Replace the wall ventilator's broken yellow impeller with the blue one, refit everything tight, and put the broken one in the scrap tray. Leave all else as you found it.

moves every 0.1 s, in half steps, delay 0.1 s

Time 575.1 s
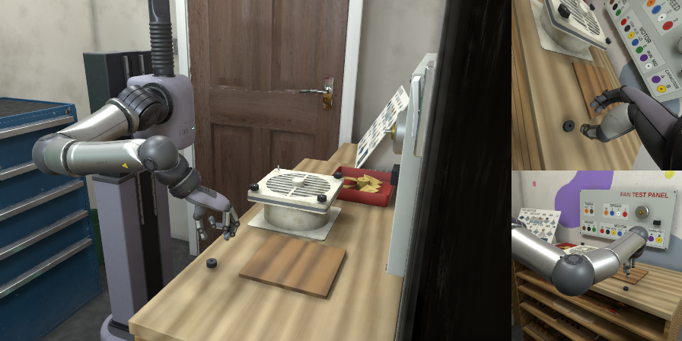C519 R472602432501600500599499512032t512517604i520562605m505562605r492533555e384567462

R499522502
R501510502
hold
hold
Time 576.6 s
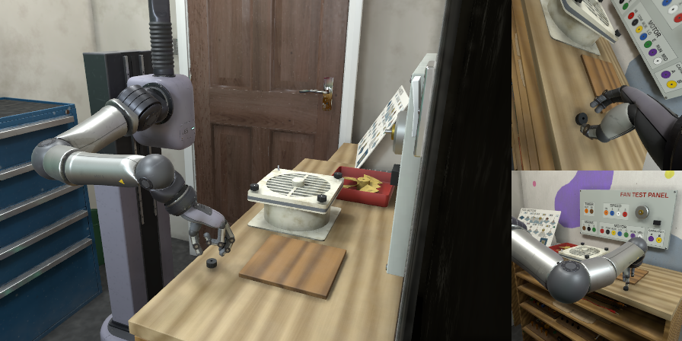C519 R472607432500600500599500512032t512517604i520562605m505562605r492533555e384567462

R502542501
R502526501
hold
hold
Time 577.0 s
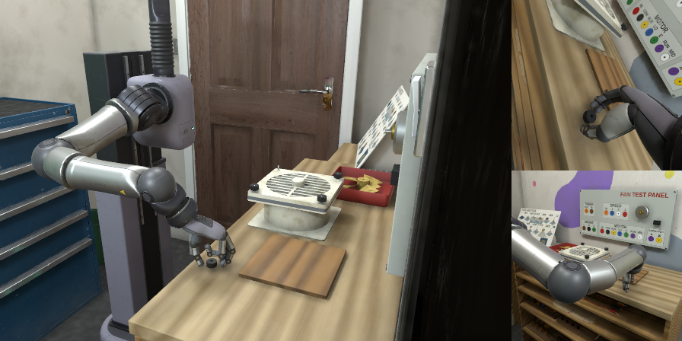C519 R472613432500600500599500512032t512517604i520562605m505562605r492533555e384567462

hold
R499500502500502500500t501504500i500497500m500496500
R499500504t501511500i500489500m500489500
R499498504t501504500i500499500m500498500
Rt500501500i500498500m500498500
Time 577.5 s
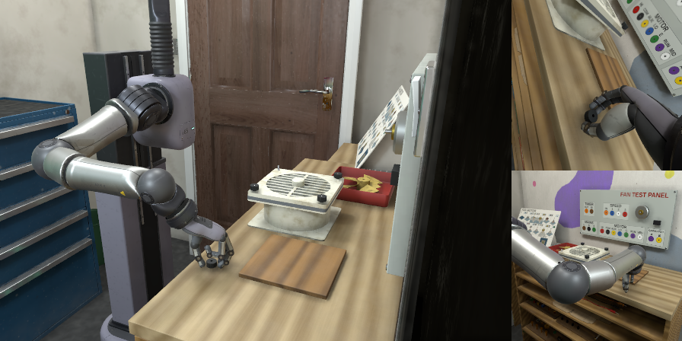C519 R472614432500600500599500512019t513524604i520555605m505555605r492533555e384568462

R499498502t500503500i500495500m500496500
Rt500503500i500495500m500495500
Ri500495500m500495500
Ri499499499m500499499
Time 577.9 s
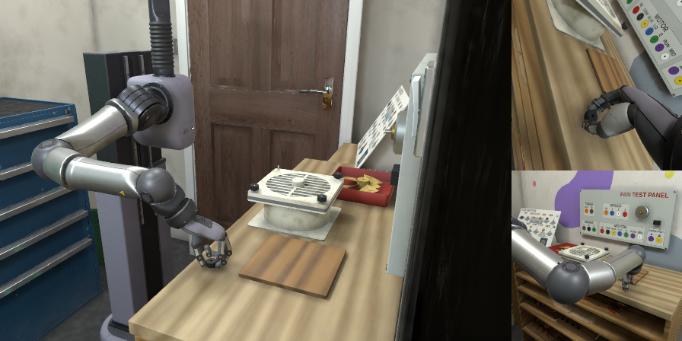C519 R471613432500600500599500512017t513524605i520553606m505553606r492533555e384568462

R501498502t501508498i499497499m500497498r500501499
R501494502t501514496i499495498m500495497r500500497
R501488502500498500500t501514495i499494498m500494497
R500480500t501514496i499493498m500493498r500500498
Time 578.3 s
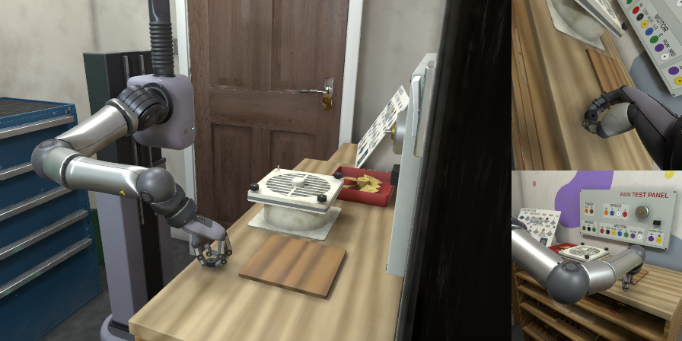C519 R471613433500600500599500512015t513526604i520553605m505553605r492534553e384568462

R500472500r500500498
R502466501r500500498
R501468502m500493497r500500498
R501476502
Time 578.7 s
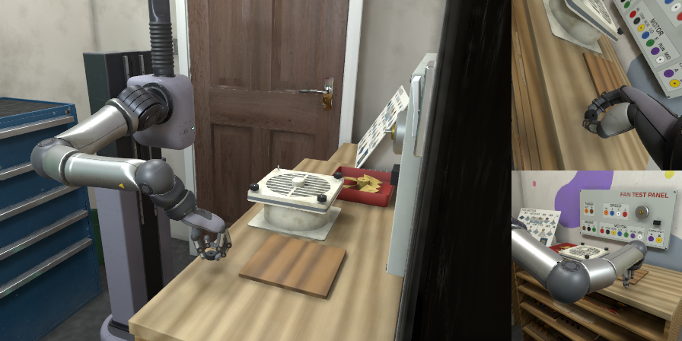C519 R472607432500600500599500513015t513526604i520553605m505553605r492534551e384567462

R499486502r500500498
hold
hold
Rr500501498
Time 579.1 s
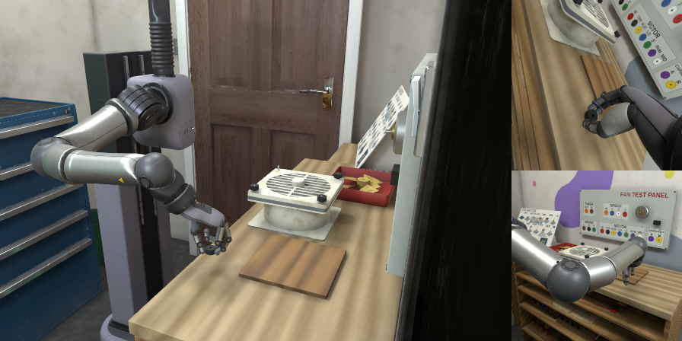C519 R471606432500600500599500512015t513526604i520552605m505553605r492534548e384567462

hold
R503492505500496500500
R515460521500470500500
R530426540500440500500r500501499
R541412561500420500500
R546420579500414500500
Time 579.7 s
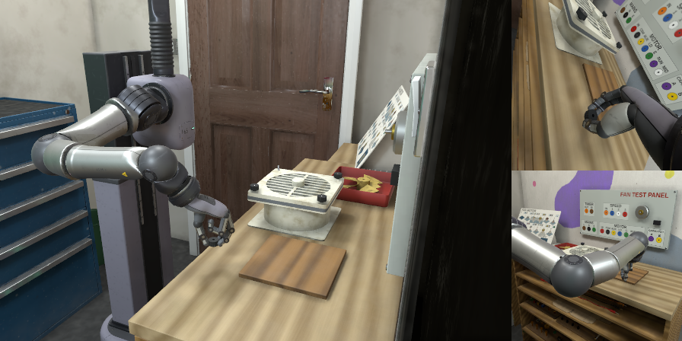C519 R475598437500600500594500535015t513526604i520552605m505553605r492535547e389558458

R548438596500412500500
R551452608500412500500
R551466616502412501500
R553472623502412501500
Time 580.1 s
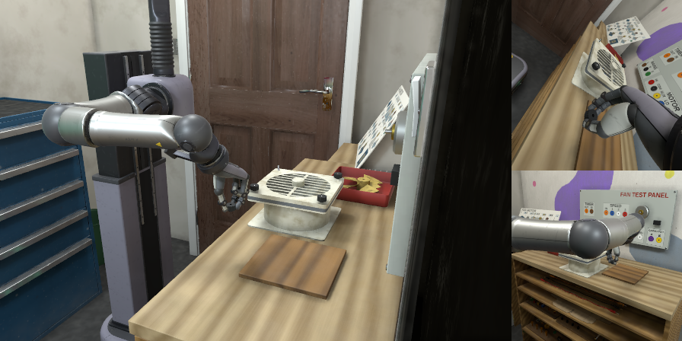C519 R483587453500600499562501578015t513526604i520552605m505553605r492536547e403538455

R554474625502412501500
R552474627502410501500
R552476627502410501500
R552476627502412501500
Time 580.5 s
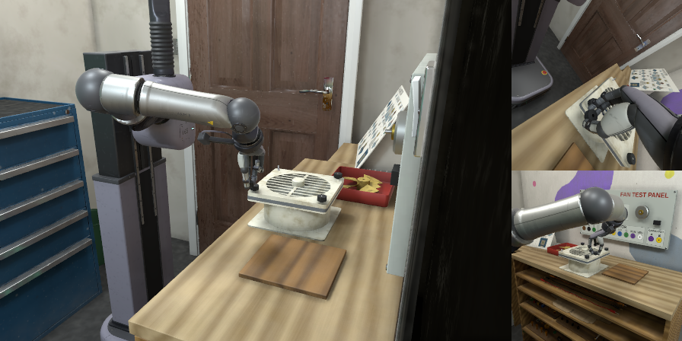C519 R493582475499600500511500599015t513526604i520552605m505553605r492536547e424525458

R552476627501412498500
R552476627501412498500
R551478624501412498500
R549484622502412501500
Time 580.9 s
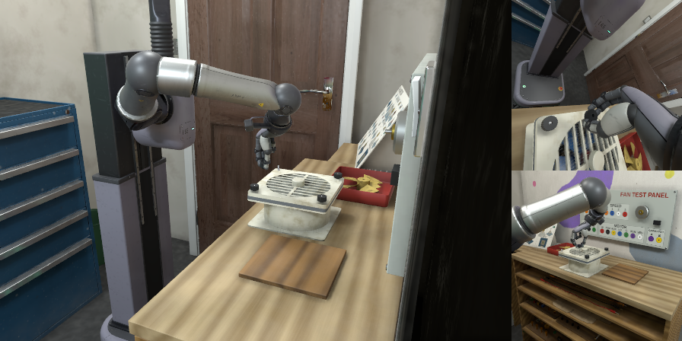C519 R503578498500600500457500590015t513526604i520552605m505553605r492536547e447520469

R547500615500412500500
R541516605500418500500
R528526570500444500500
R513526535500472500500
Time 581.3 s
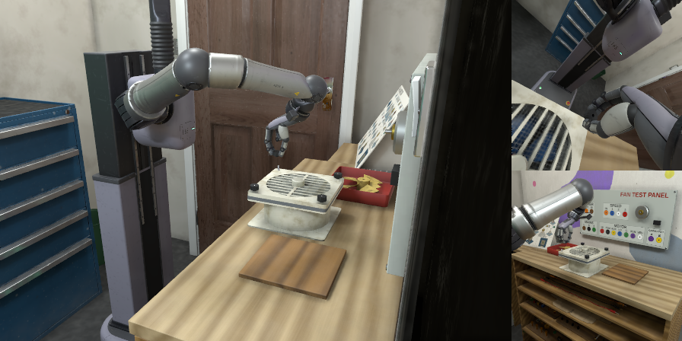C519 R511579517499600500417500556015t513526604i520552605m505553605r492536547e466522484

R502518509
R498510499
hold
hold
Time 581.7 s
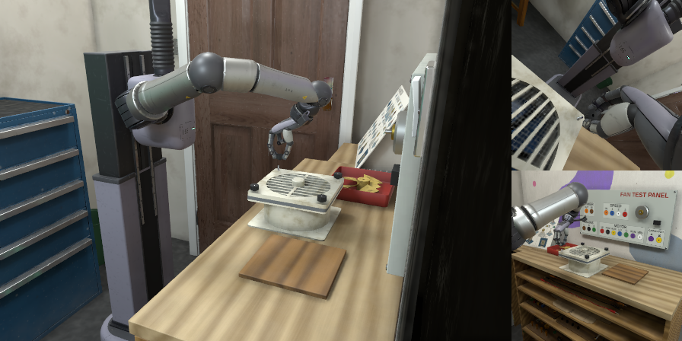C519 R512582520499600500413500550015t513526604i520552605m505553605r492536547e467523485

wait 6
R498500501
hold
hold
hold
Re499514489
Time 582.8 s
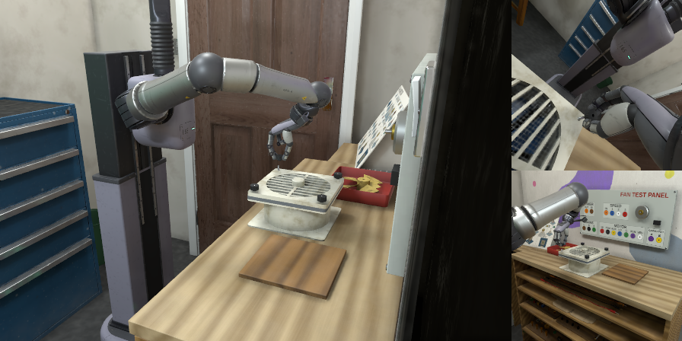C519 R512583519499600500414500550015t513526604i520552605m505553605r492536547e467523485

R497498503e500532479
Re501548473
Re505554476
Re502556478
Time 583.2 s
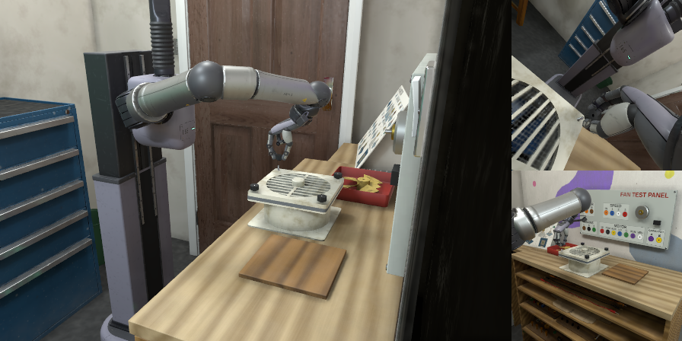C519 R512582520499600500414500550015t513526604i520552605m505553605r492536547e467530481

Re505558483
Re506558487
hold
Rt500514496i499495499r500501500
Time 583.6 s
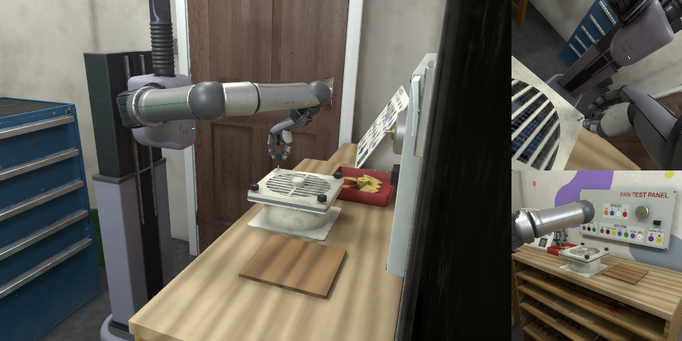C519 R512583520499600500414500550015t513526604i520552605m505553605r492536547e468539479

R499498502
hold
hold
R499506502501500498500
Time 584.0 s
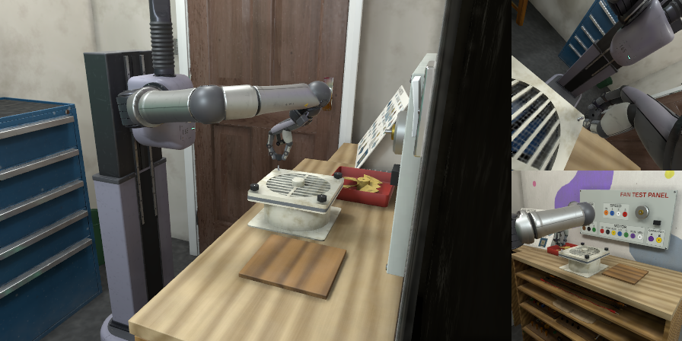C519 R512582520499600500414500550015t513526604i520553606m506553605r492537547e468540478

R497512503
R497514503e497498497
R497512503e498494499
R499508504e501494502
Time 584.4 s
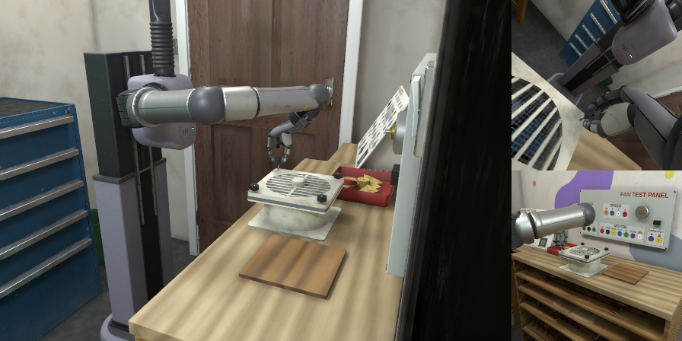C519 R511585520500600500414500550015t512526604i520553606m506553605r492537547e468539478

R499506504
R499504502
R499506502
R498508501
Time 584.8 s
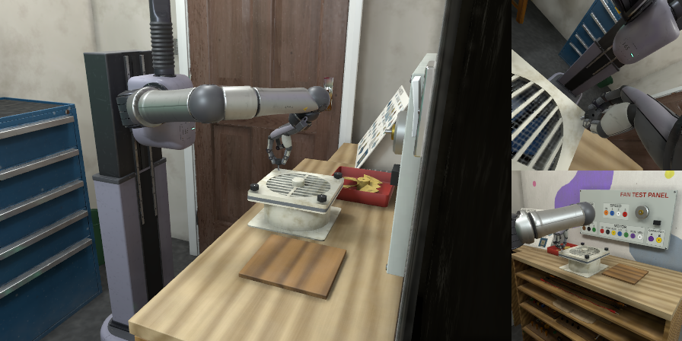C519 R511586520500600500414500550015t512526604i520553606m506553605r492537547e468539478

R498508501
hold
hold
hold
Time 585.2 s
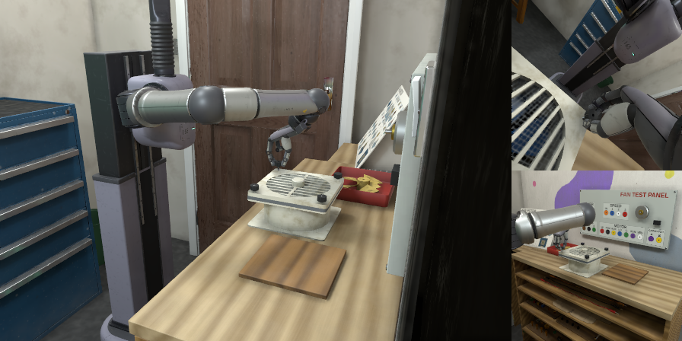C519 R511587520500600500414500550015t512526604i520553606m506553605r492537547e468540478

hold
R499502502
R499506502500502500500
R499508504
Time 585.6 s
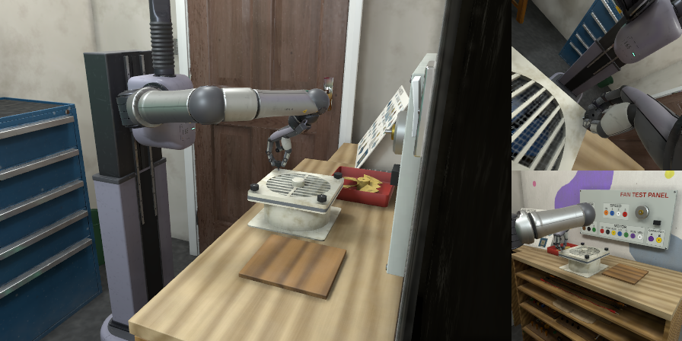C519 R511588520500600500414500551015t513526604i520553606m506553605r492537547e468540478

R499508504500502500500
R499506504500502500500
R497506503500510500500
R497504503500546500500
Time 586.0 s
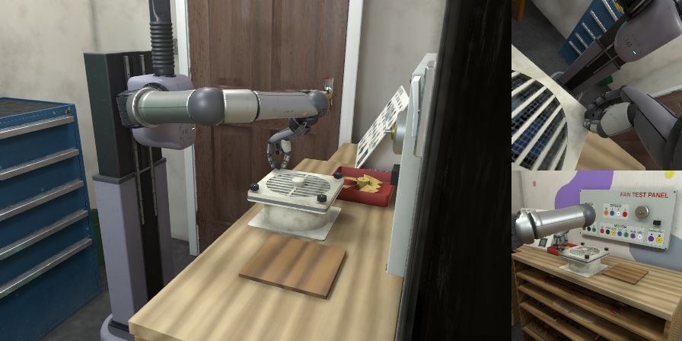C519 R511589520500600500415500553015t513526604i520553606m506553605r492537547e467541477

R499502504500586500500
R499500502500614500500e431500435
R499500502502626501500t502514495i499494498
R499500504502628501500
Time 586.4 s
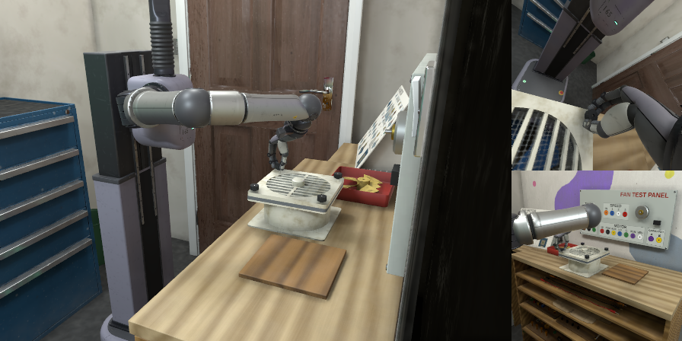C519 R511590520500600500460500592015t512526604i520553605m506553605r492537547e457540468

R499500504502630501500
R499500504502628501500e414474457
R501500504502626499500
R501500504502618499500
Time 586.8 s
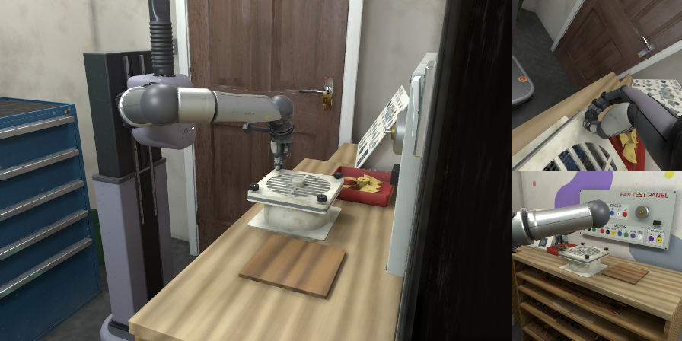C519 R511590520500600499538501593015t512526604i520552605m506553605r492537547e442535460

R501500504502610499500
R501498504502600501500
R501500504502594501500
R499500502502592501500
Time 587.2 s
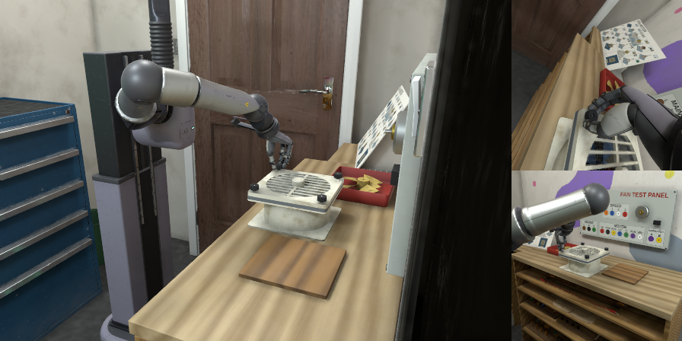C519 R511590520500600500586500551015t512525604i520552605m506553605r492537547e437522462

R499500502500594500500
R501500502500606500500
R501500502500618500500
R501500502501626498500
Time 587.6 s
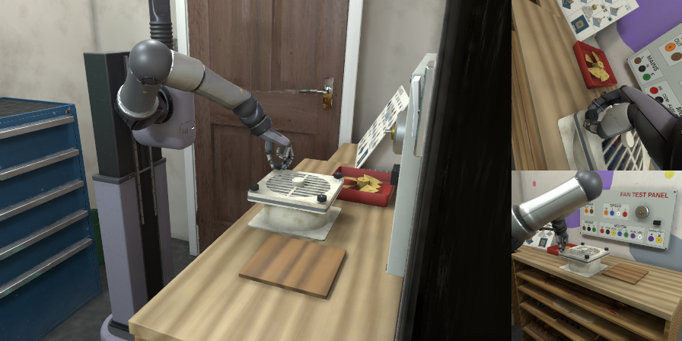C519 R511590520499600501600501491014t512526604i520552605m506554605r492537547e443514469

R501500502500628500500
R502500501498628499500t504513496m499493498
R502500501498630501500e578492584
R501498502498630501500
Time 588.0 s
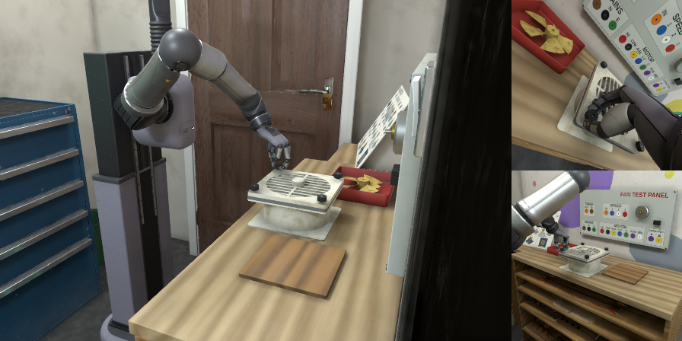C519 R511590520500600501564500423015t513525604i520552605m505553605r492537547e457510484

R501500502500628500500e564516568
R499500502500628500500
R499500502499624502500
R499500502499592502500e528506547
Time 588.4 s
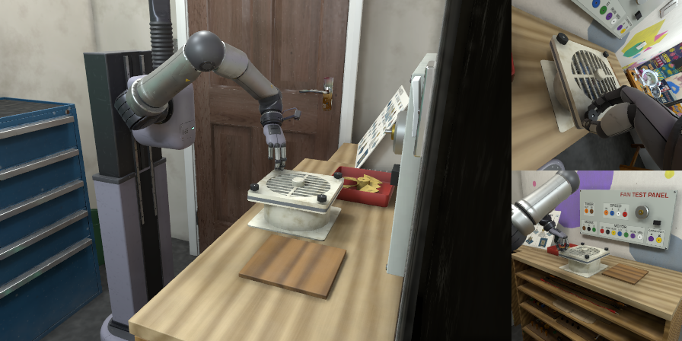C519 R511590520501600500490500400015t514525604i520552605m505552605r492537547e467512495

R499500502499550502500
hold
hold
Rt501514496m500495498
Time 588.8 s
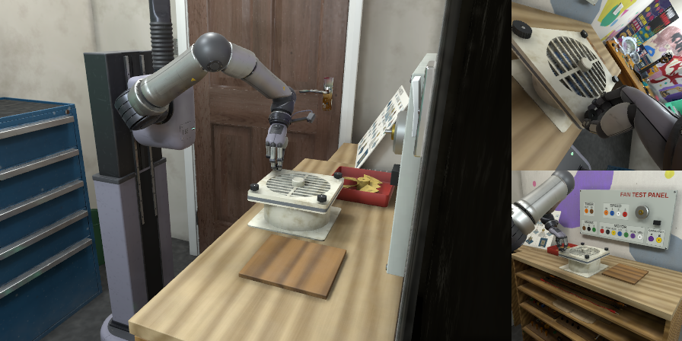C519 R511590520500600500469500405014t514526604i520553605m505553605r492537547e469512499

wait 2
R499500502501490498500t500508498i500496499m500497499
R499500502501476498500t500501500i500499500m500499500
R500500500500440500500t500499500i500501500m500501500
R500500500500406500500t500497500i500502500m500502500e467480468
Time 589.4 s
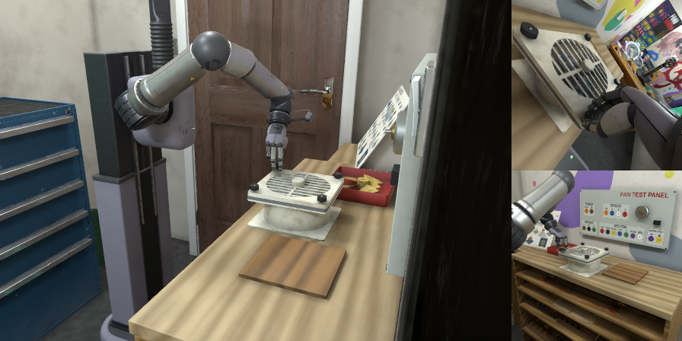C519 R511590520501600500484500401016t514524604i521553606m505553606r492537547e467511498

R499500502500384500500t500497500i500504500m500504500
R499498502500376500500t500496500i500504500m500504500e447484437
R498498501500374500500
R498498501500374500500t499498500i499502500m500503500r500499504e433502419
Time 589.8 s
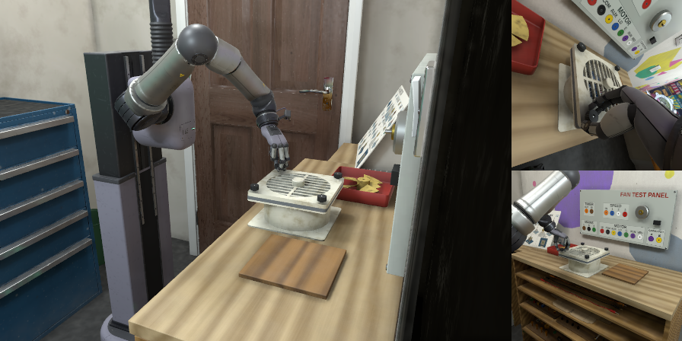C519 R511590520500600501555501416024t514521604i521557605m505558606r492537547e458507488

R498500501501376498500r500497505
R499498502499376498500r500498506
R499498502499376498500i500501500m501500500r500499505e424532421
R499498502498376499500r500500504
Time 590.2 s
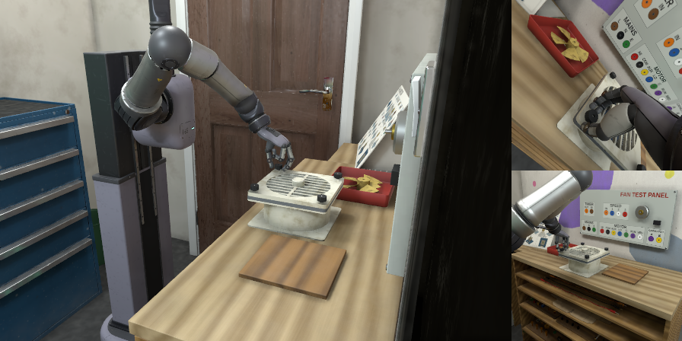C519 R511590520500600500598500479027t513520604i520559606m505559606r492534553e445510473

R499500502500388500500
R501498502501400498500e465524469
R501498502501412498500
R501498502501418498500
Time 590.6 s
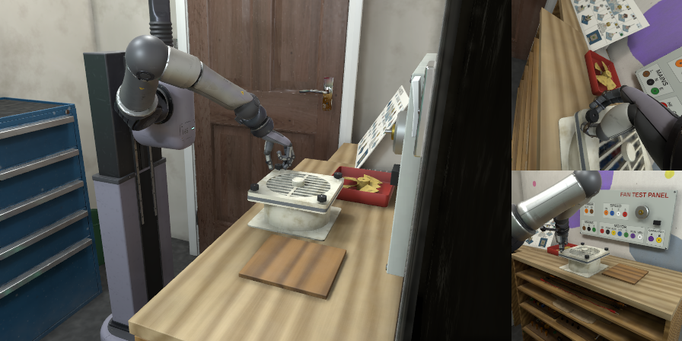C519 R511590520499600500591500542027t513520604i520559606m506559606r492534555e438515466

R502498501499416498500
R501498502501410498500
R499500502501400498500
R499500502500388500500
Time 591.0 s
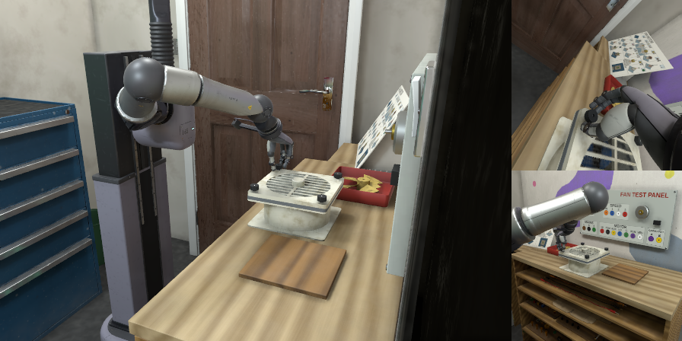C519 R511590520500600500556500583027t513520604i520559606m506559606r492534555e439528461

R499498504500378500500e569558515
R501498504501372498500
R501498504501372498500
R499500504501374498500
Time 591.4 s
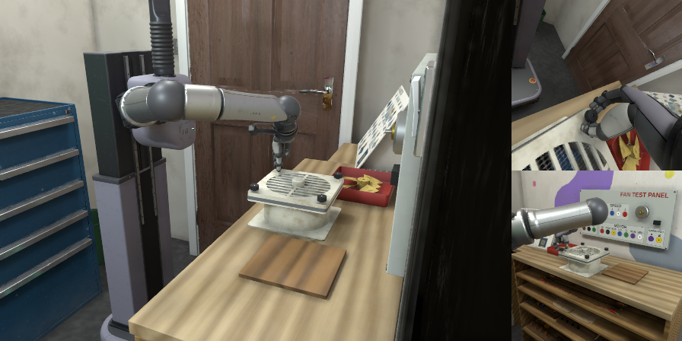C519 R511590520500600500483500599027t513520604i520559606m506559606r492534555e452536465

R499498504500374500500e580518562
R497498503500374500500
R499498502500394500500
R499498502498434499500
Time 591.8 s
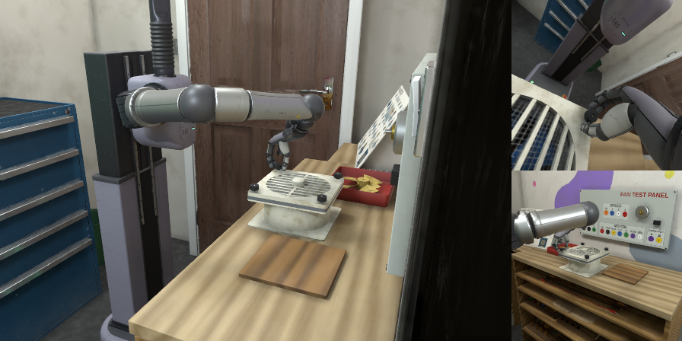C519 R511590520501600501420500561027t513520604i520559606m506559606r492534555e466539476

hold
hold
hold
hold
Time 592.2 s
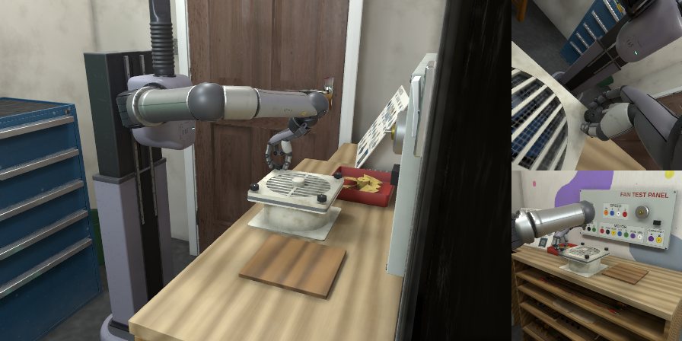C519 R511590520501600500414500550027t513520604i520559606m506559606r492534555e468538478

Rt500505500i500494500m500494500
R498498501500502500500
R498500501500504500500i500494500m500494500
R499500502500512500500t500504500i500495500m500496500
R499500502500546500500t500504499i500497499m500498499
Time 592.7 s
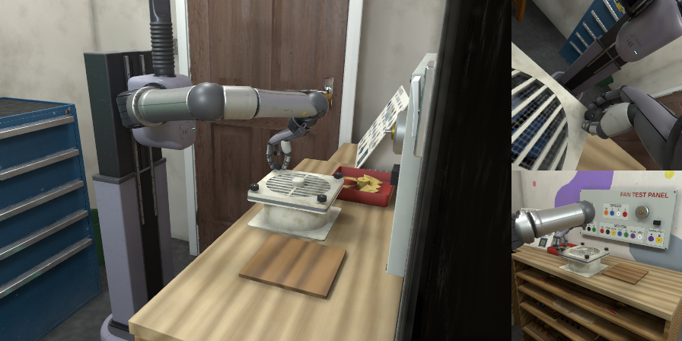C519 R511590520501600500414500552018t513523605i520554606m506554606r492534555e467538478

R499500502500588500500t501510497i499496498m499496497r500500498
R500500500500616500500t501514495i499494497m499494496e431498435
R498498501502626501500t502513496m499494498r500500498
R499496502502628501500t502513496i499493498m500494498r500500498
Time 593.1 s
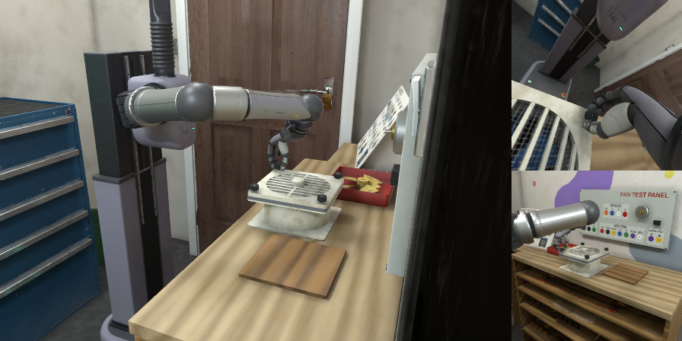C519 R511590520501600500452501588015t512525604i520553605m505553604r492534553e457537468

R499496504502628501500r500500498
R499498504502628501500r500500498e414468459
R499498504502626501500t503512496i498493498r500500498
R499496504502618499500
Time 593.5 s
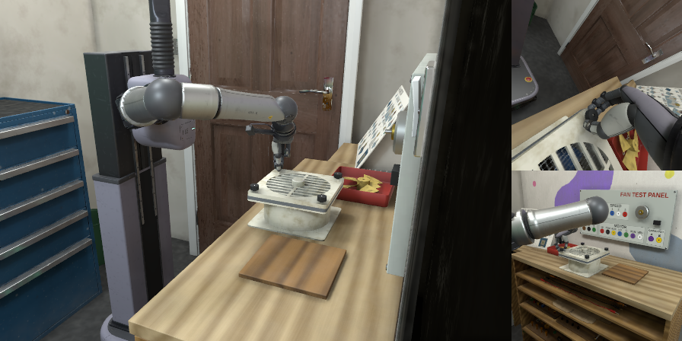C519 R511590520500600499530501595015t511525604i521552605m505553605r492534551e442531461

R501496504502608499500r500500498
R501496504502596499500
R501496504502584501500
R499496504502576501500r500501498
